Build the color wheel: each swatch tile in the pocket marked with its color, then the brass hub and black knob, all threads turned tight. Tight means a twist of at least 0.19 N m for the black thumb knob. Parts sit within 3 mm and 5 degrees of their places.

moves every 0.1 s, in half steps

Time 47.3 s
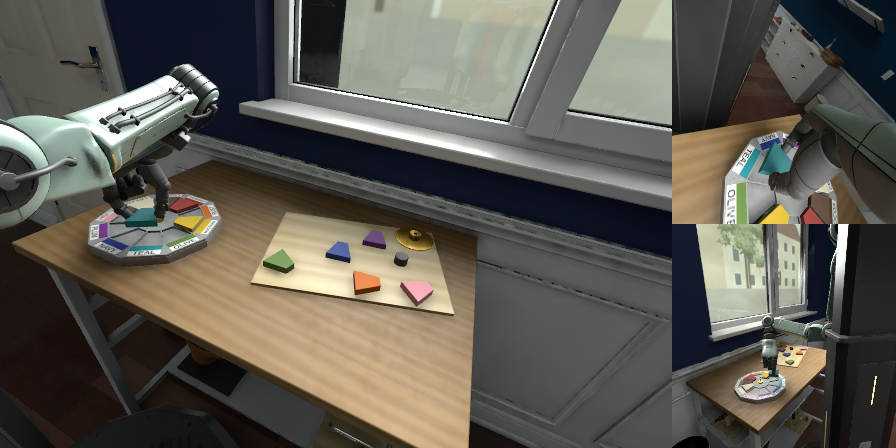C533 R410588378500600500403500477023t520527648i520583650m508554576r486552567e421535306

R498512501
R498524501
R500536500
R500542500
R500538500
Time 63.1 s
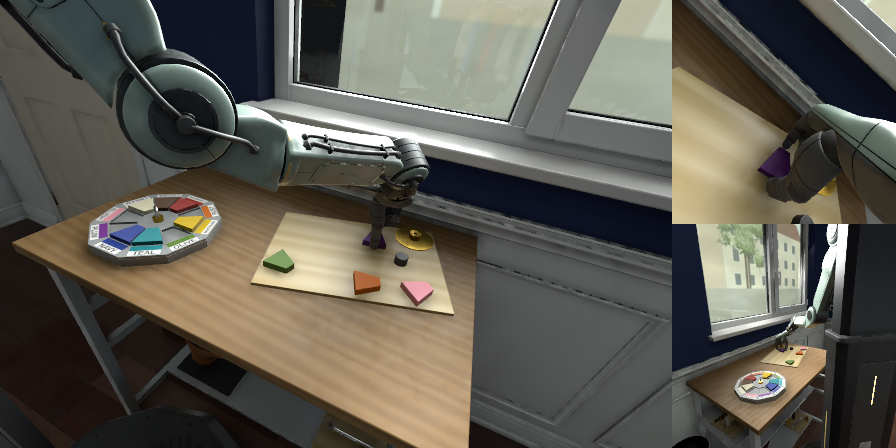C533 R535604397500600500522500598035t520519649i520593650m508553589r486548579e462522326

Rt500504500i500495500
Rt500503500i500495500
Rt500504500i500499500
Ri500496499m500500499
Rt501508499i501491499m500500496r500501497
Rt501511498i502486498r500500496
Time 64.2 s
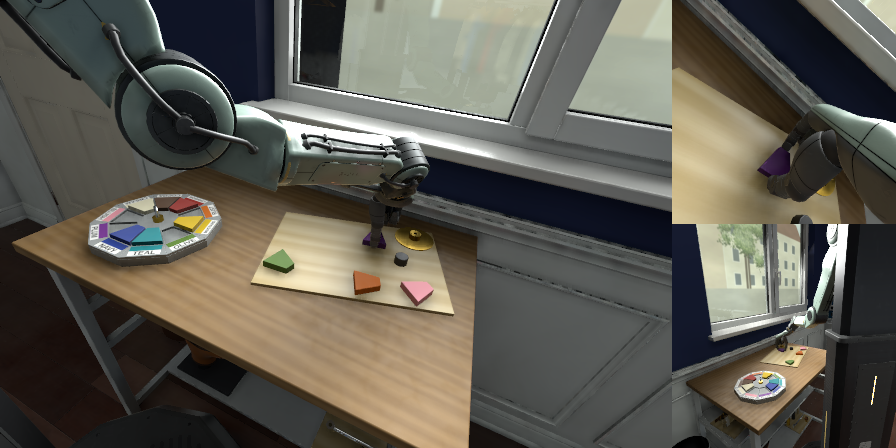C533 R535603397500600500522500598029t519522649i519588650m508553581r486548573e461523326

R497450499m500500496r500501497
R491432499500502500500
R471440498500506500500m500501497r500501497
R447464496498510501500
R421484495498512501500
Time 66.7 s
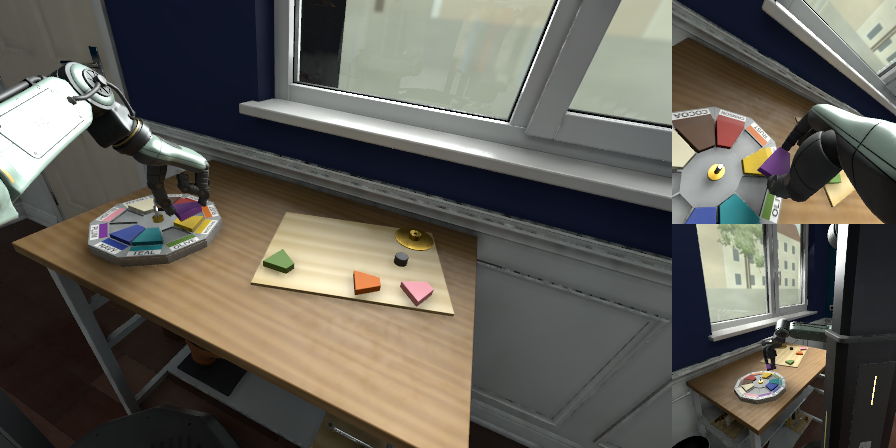C533 R426588389501600501574499567030t520522649i519588650m508554576r486552568e424532281

R415500495499514503500
R409500495499514503500
R400502494497514503500
R404502495497514503500
R417500495498514501500
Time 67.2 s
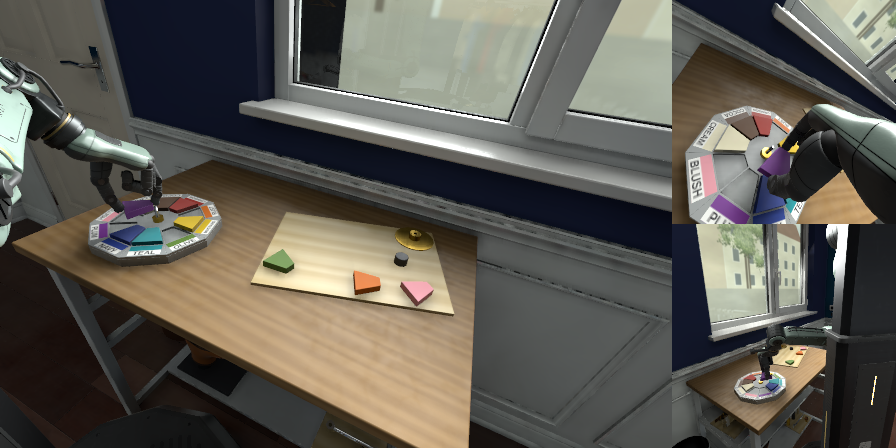C533 R401588387501600501582499557030t520522649i519588650m508554576r486552568e425534294

R441500496496512501500
R468500499497506503500
R487502500
hold
R500500500t500514498
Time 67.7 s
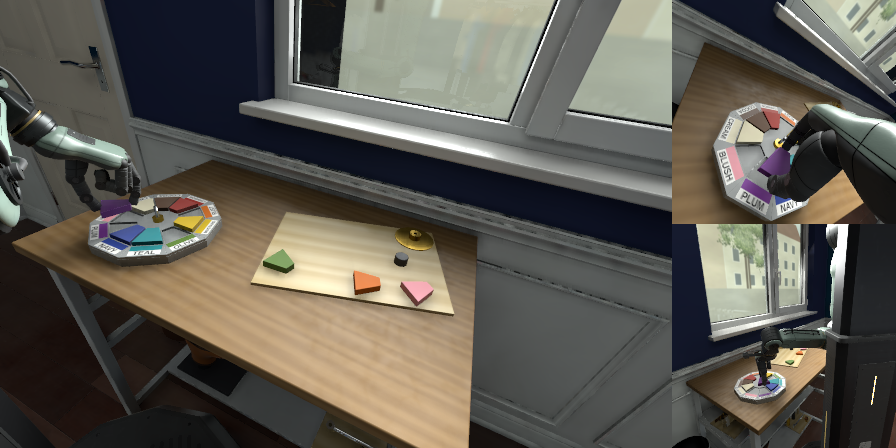C533 R392588386500600501585500552030t520522649i519588650m508554576r486552568e421535299

hold
hold
R500506500
R502518499
R502530499
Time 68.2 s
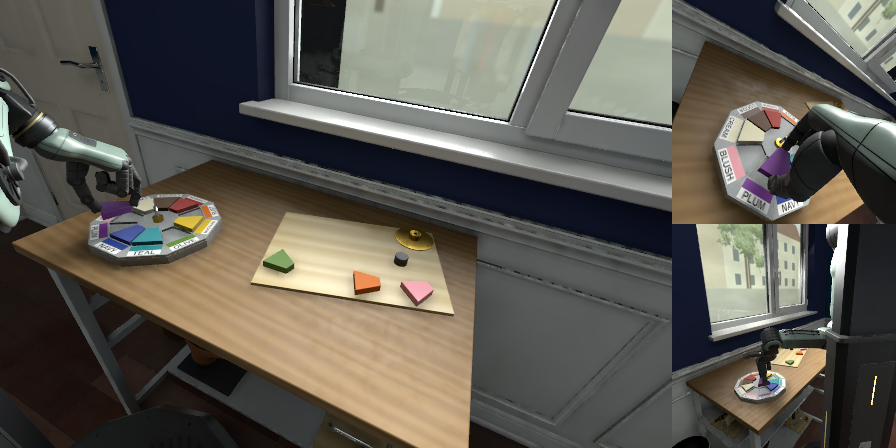C533 R392590386500600500585500552030t519522649i519588650m508554576r486552568e421535299

R500540500
R500538500
R500530500
R500522500
R500514500
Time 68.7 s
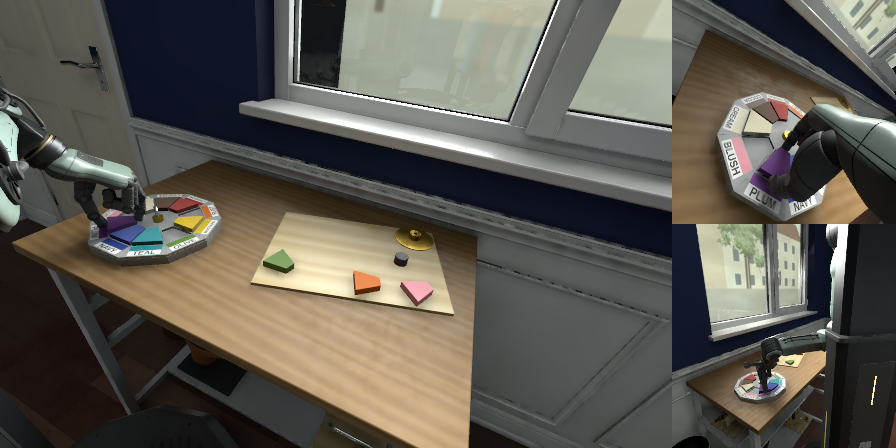C533 R392599386500600500585500552030t519522649i519588650m508554576r486552568e421535299

R500506500
hold
hold
Rt501513498i502488498
Rt500506499i501494499
R500500500500502500500t500499500i499500500
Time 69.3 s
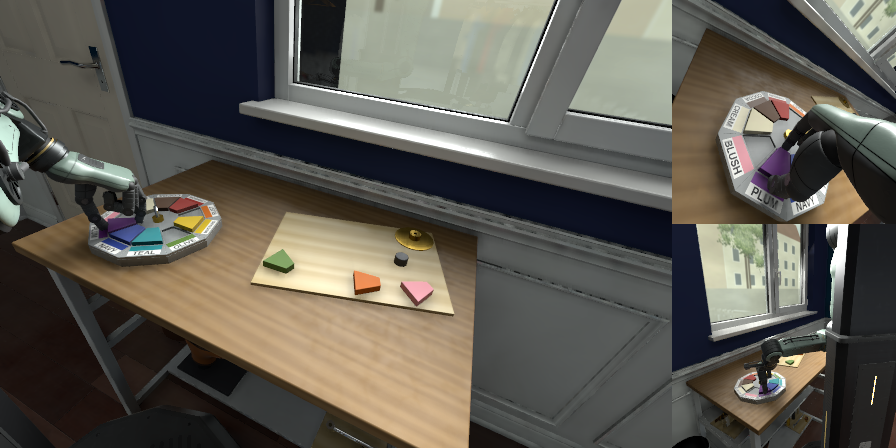C533 R392600386500600500585500552030t519522649i519588650m508554576r486552568e421535299

Ri500501500
hold
R500498500t500499500i500501500
R500496500i500501500
R500488500t500495500i500506500m500500501r500499501
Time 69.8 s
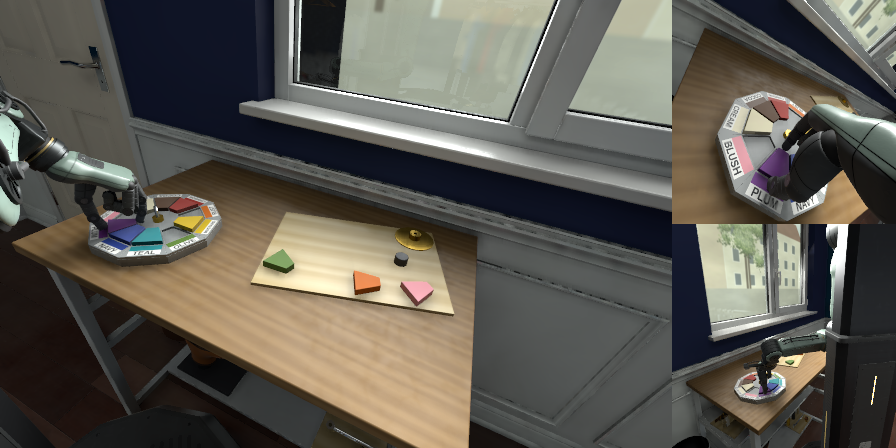C533 R392600386500600500586500551033t519520649i519590650m508554576r486552568e421535300

R500476500500498500500t500492500i500509500m500499506r500498505
R500458500i500508500m500500507r500497508
R503444501m500500507r500497508
R507458502498500501500m500500507r500499506
R515482501m500499506r500500504
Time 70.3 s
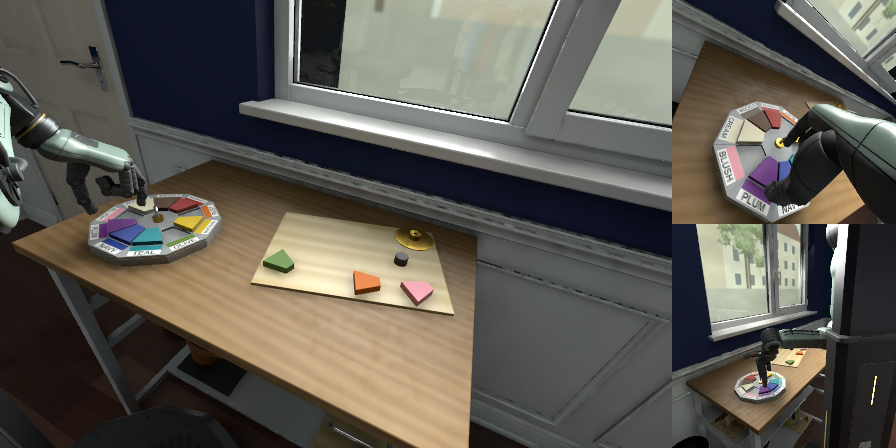C533 R393589387499600500585501552045t519512649i519599650m508553585r486548577e422535299

R539496496497500499500
R564498493497502499500m500500502
R583500488497504499500r500500501
R595500486497502499500
R600500487497502499500
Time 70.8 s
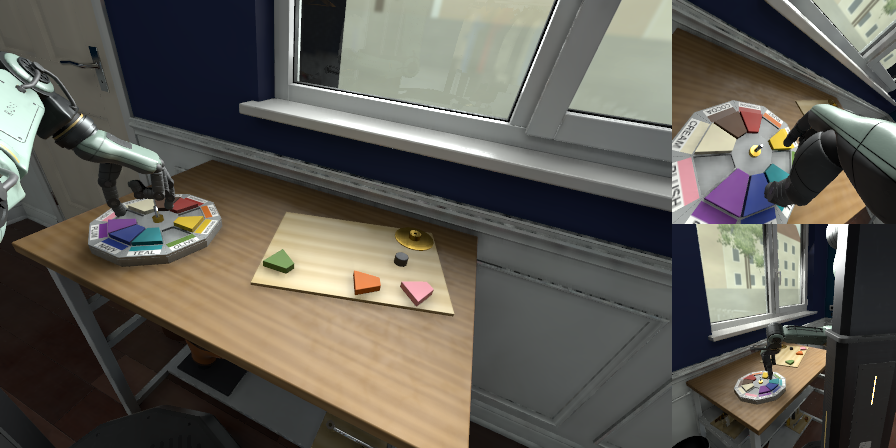C533 R411589384499600497586502551045t519512649i519599650m508553589r486549579e425534290

R602500488497502499500
R600500488497502499500
R598500489497504497500
R596502488497504497500
R594500489497502497500
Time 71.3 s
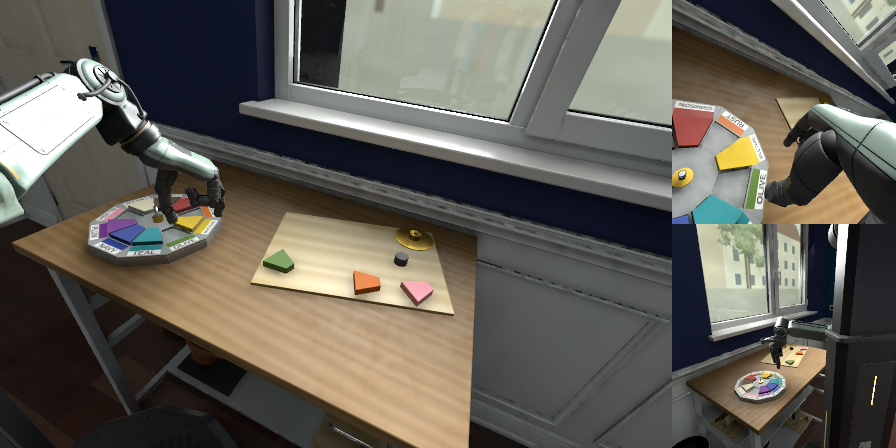C533 R438589381499600493587505548045t519512649i519599650m508553589r486549580e421533281

R592500489497502497500
R594500489497502497500
R596500488497502499500
R595500486499502498500
R596500484499502496500
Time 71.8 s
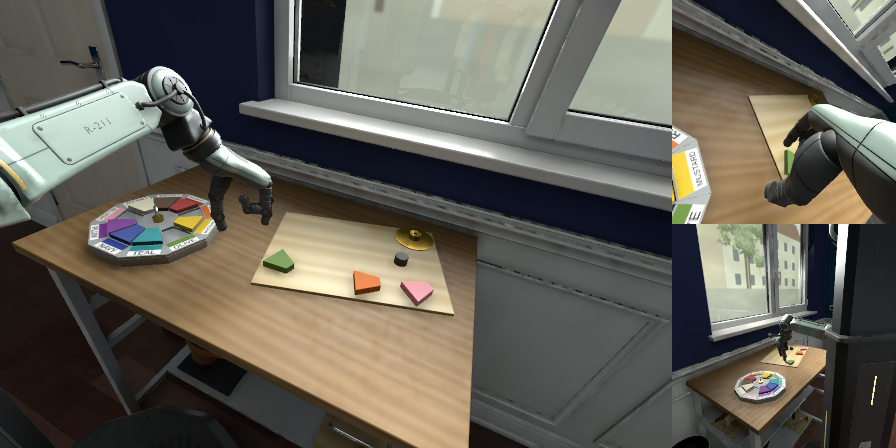C533 R464589377498599490588506547045t519512649i519599650m508553589r486549580e413533283

R597500479500502496500
R596500477501502497500
R597500475504504499500
R598500472
R596500471503502497500
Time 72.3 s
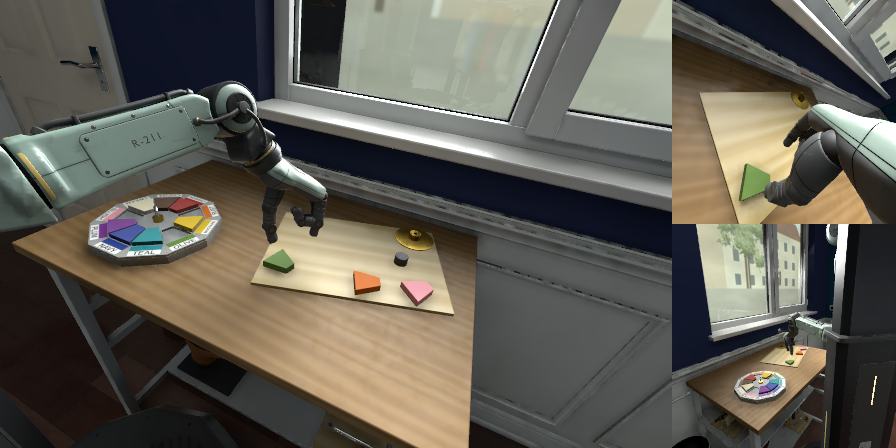C533 R488589371498600491589505545045t519512649i519599650m508553589r486549580e411534292

R597498473505502496500
R597500473506504498500
R595500473504504499500
R593500476504502499500
R593498476503502497500
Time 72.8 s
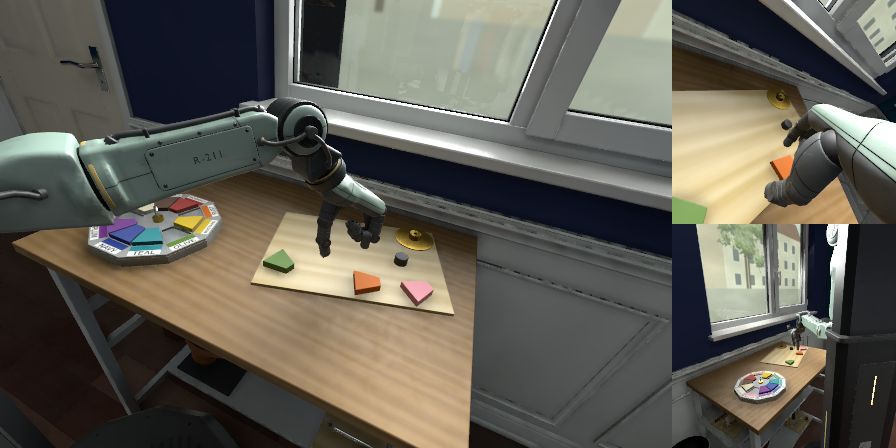C533 R517589364499600496590503543045t519512649i519599650m508553589r486549580e420535302

R593498474503504497500
R593500476504504499500
R594506478504502499500
R592516479
R580530481501502497500
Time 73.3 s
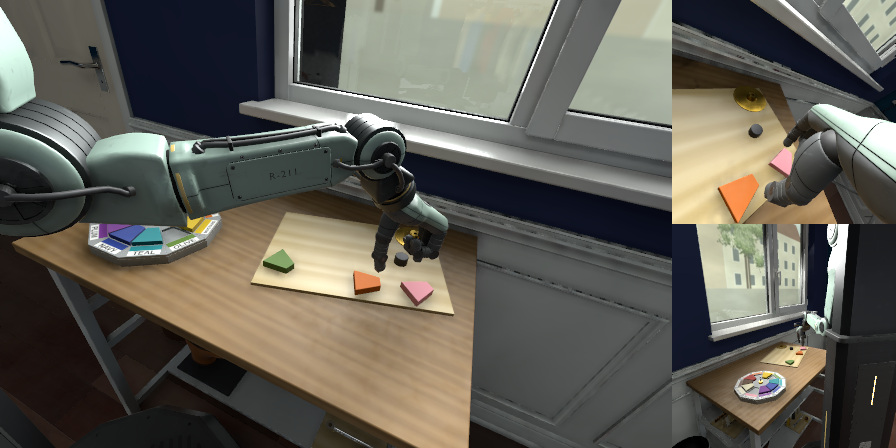C533 R543591357499600499591501542045t519512649i519599650m508553589r486549580e438533309

R565538485501504497500
R541532489
R520520497
R506510500
hold
